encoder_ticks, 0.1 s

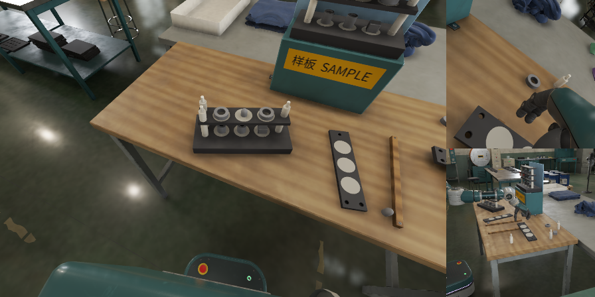R joints 105 89 -106 71 100 -54 -9, 485 -621 91, -1 9 -100, 98 -20 -3, 74, tips 15 2 125, 23 91 126, 7 91 126, -10 40 66, -21 39 60. Torso joints 615. Base. Camera 121 6 504, 54 10 -83, 17 -99 0
3244,3064,837,2851,3189,1433,1950,74,15,2,125,23,91,126,7,91,126,-10,40,66,-21,39,60,615,0,0,2048

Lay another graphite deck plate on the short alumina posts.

3201,3024,828,2719,3282,1458,1843,74,15,2,125,23,90,126,7,90,126,-10,40,66,-21,39,60,615,0,0,2048
